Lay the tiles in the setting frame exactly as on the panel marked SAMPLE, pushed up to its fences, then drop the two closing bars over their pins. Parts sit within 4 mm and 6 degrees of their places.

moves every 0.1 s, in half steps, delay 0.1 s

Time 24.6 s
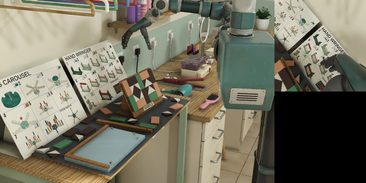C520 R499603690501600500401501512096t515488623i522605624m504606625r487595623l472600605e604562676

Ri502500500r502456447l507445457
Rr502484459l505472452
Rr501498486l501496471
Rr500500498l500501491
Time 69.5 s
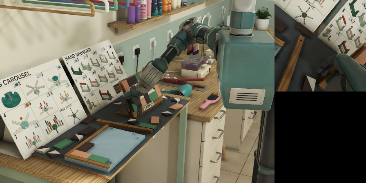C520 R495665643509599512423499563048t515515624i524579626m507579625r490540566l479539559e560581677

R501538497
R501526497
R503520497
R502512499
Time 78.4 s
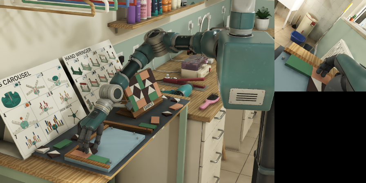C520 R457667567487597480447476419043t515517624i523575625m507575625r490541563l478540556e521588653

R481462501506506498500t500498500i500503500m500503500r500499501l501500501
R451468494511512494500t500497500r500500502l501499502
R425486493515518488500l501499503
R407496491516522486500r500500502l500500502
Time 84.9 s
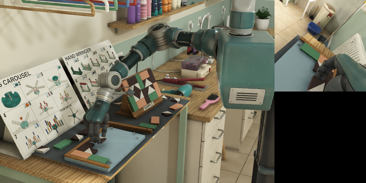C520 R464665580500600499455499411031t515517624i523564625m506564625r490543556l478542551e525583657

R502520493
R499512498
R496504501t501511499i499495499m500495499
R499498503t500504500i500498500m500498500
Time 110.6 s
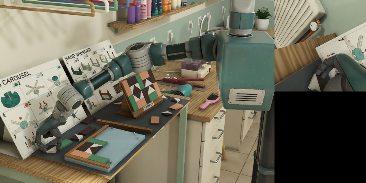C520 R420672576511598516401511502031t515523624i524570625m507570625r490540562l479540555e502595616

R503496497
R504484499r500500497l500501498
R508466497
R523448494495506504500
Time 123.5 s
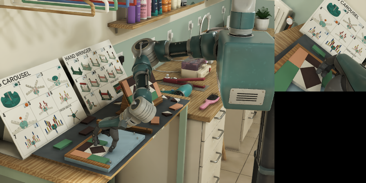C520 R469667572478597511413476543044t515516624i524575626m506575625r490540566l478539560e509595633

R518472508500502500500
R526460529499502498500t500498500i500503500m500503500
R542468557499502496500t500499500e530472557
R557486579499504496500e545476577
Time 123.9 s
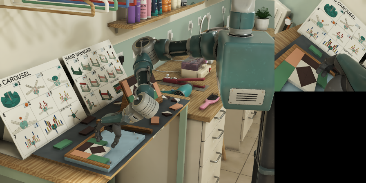C520 R472663575479597511413476543044t515516625i524575626m506576625r490540566l478539560e510593636

R563498592498506494500e559480587
R564500594498506494500e571482589
R564500594498506494500e584484591
R566500593498506494500e596484586
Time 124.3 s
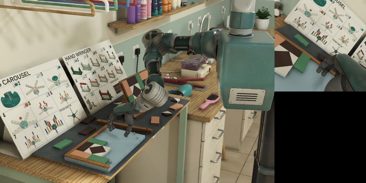C520 R484661593482598510414480547047t515515624i524578626m506578625r490540566l478539560e521589653

R565500591498506494500e605480583
R565500591498504494500e620478577
R563500592496504495500e646486574
R564498594497506497500e662486564
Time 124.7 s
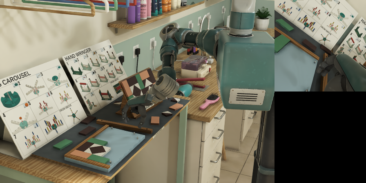C520 R497661612486599508415484550047t515515624i524578626m506578625r490540566l478539560e542585670

R563498592499506496500e674490549
R563498592498506494500
R564500594498506494500
R564500594497506497500
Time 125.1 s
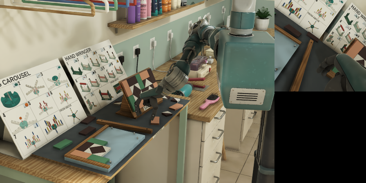C520 R510661632490599507416488554047t515515624i524578626m506578625r490540566l478539560e576583680

R564500594497504497500
R562498594497504497500
R562498594499506496500e629468457
R564500594498506494500e611468453
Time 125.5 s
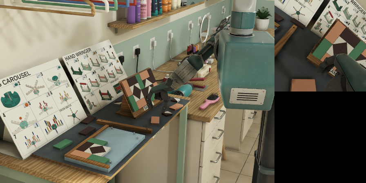C520 R524661652493600505418492556047t515515624i524578626m506578625r490540566l478539560e608576676

R562500592496506495500
R562500592496506495500
R560500593497506497500
R558502588499504496500
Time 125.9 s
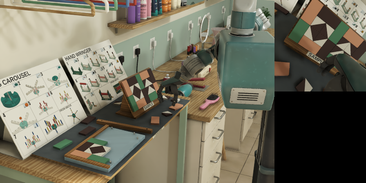C520 R537661671497600502420496560047t515515624i524578626m506578625r490540566l478539560e627568667

R544510569499504496500
R530518547
R515516522
hold
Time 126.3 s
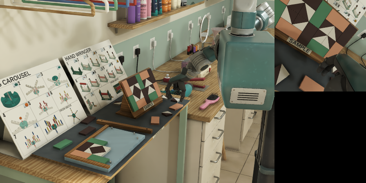C520 R547663686499600501422499562047t515515624i524578626m506578625r490540566l478539560e630562664

R499500498
hold
R499504498
R499522498
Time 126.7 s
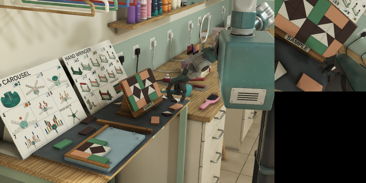C520 R547664687499600501422498562047t515515624i524578626m506578625r490540566l478539560e631563664

R499538498
R499540498
R499532498
R499524498
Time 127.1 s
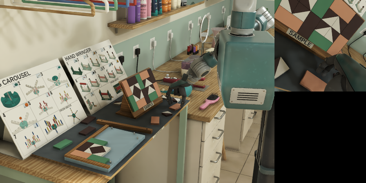C520 R548671687499600501422499562047t515515624i524578626m506578625r490540566l478539560e630567666

R499516496
R499508496
hold
hold
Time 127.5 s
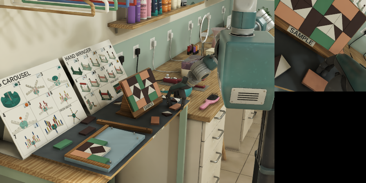C520 R547673687498600502422498562047t515515624i523578625m506578625r490540566l478539560e629570666

Rt500506500i500495500m500496501
hold
Rm500496500
Rt500505500i500495500m500495500
Rt500505500i500495500
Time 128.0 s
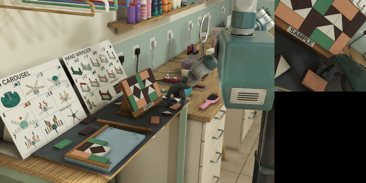C520 R547673687498600502422497562042t515518625i523573625m506577625r490540566l478539560e629570666

hold
Rt500501500i500494500m500495500
Ri500494500m500495500
Ri500493500m500495500
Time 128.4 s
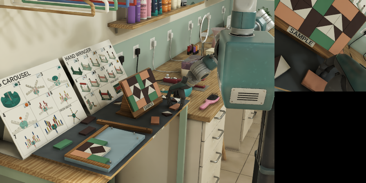C520 R547673687498600502422498562039t515519625i523572626m506574625r490540566l478539560e629570666

Ri500492499m500495500
Ri500491499m500495500
Ri500490499m500494500
Rm500500499
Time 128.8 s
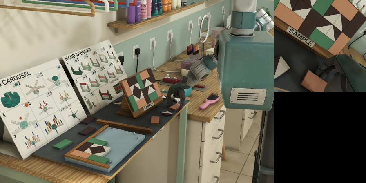C520 R547673687498600502422497562036t515518625i524571626m506568626r490540566l478539560e629570666

Ri500490498m500501499
Ri500489498
hold
Ri499493499
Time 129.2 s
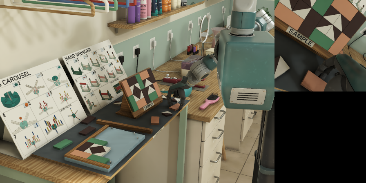C520 R547673688498600502422497562035t515518625i525568627m506568625r490540566l478539560e630571666

Rt501509499m500498500
Rt501514498i498491498m500496499r500500497l501500498
Rt502517497i498489497m500494499
R502498495m500495498l501500497
R502480495r500500497l501500497
R491454486i499491497
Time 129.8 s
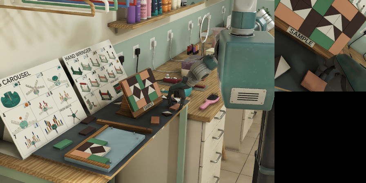C520 R547672687498600501422498562031t514520625i524567626m506567625r490540563l479539557e630570666

R473436467499498498500r500500497l500500498
R453442443t501515497r500500497l500500498
R436468425500496500500
R426490414500494500500i499491498r500501497l500501498
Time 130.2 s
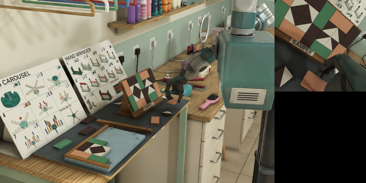C520 R543662681499600501421499562031t514520625i524566626m506567625r491540560l479539555e629564666

R421498412500492500500
R423498411500492500500
R423498411500494500500t502515497m499494498r499501499l500501499
R425500410500494500500
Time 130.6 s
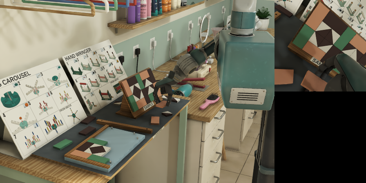C520 R527661664499600501418499558031t514521625i525567626m507567625r491541557l479540553e616571673

R425500410500494500500
R425500410500494500500t503515497r500501499l500501499
R425498410500494500500
R425498410500494500500
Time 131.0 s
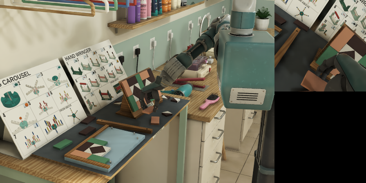C520 R511661646499600501416499555031t514521625i525567626m506567625r490542557l478541552e592579680

R425498410500494500500e368528489
R425498410500494500500e368522478
R425498412500494500500
R427500412500494500500
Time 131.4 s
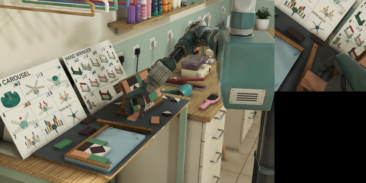C520 R495661628499600500414499551031t515521625i525567626m506567625r490542556l478542551e564585678

R427498412501494502500
R427498412501494502500e395514445
R428498414500494500500e404510441
R438504425500494500500e422510445
